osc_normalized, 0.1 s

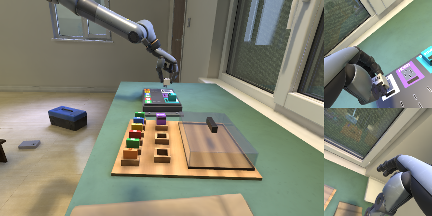R 505 21 1368, 0 0 -100, 100 0 0, 96, tips 17 -13 122, 29 106 124, 6 107 125, -18 107 121. L 397 561 878, 0 -2 -100, -96 -27 0, 21, tips 16 -28 123, 25 -65 125, 6 -66 124, -13 -42 57. Camera 476 -239 1054, -11 93 -36, 99 13 5

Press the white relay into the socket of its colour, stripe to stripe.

[0.000, 0.000, 0.000, 0.000, 0.000, 0.000, -1.00, 0.000, 0.000, 0.000, 0.000, 0.000, 0.000, 0.000, 0.000, 0.000, 0.000, 0.000, 0.000, 0.012, 0.005, -0.023, 0.000, 0.000, 0.000, 0.88, 0.010, 0.002, -0.006, 0.000, 0.000, 0.000, 0.000, 0.000, 0.000, 0.000, 0.000, 0.000]
